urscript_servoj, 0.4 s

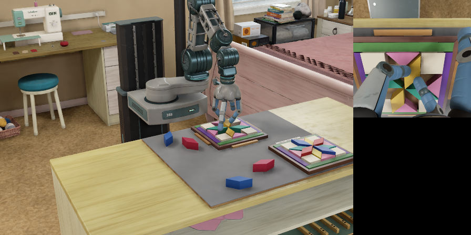R joints -75 77 3 134 0 43 -46, 373 155 57, 0 0 -100, 71 70 0, 14, tips 0 -16 158, 111 0 148, 0 17 158, -112 0 148. Torso joints 591. Base. Camera 1927 -815 825, -83 40 -38, 44 90 -3
servoj([-1.3118, 1.3352, 0.0455, 2.3440, -0.0035, 0.7506, -0.8025])
rq_move(233)
set_thumb([0.000, -0.016, 0.158])
set_index([0.111, 0.000, 0.148])
set_middle([0.000, 0.017, 0.158])
set_ring([-0.112, 0.000, 0.148])
set_torso([0.591])
set_base([0.000, 0.000, 0.0000])

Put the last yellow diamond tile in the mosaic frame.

servoj([-1.3145, 1.3368, 0.0500, 2.3541, -0.0037, 0.7352, -0.8007])
rq_move(255)
set_thumb([0.000, -0.012, 0.156])
set_index([0.112, 0.000, 0.148])
set_middle([0.000, 0.010, 0.155])
set_base([0.000, 0.000, 0.0003])
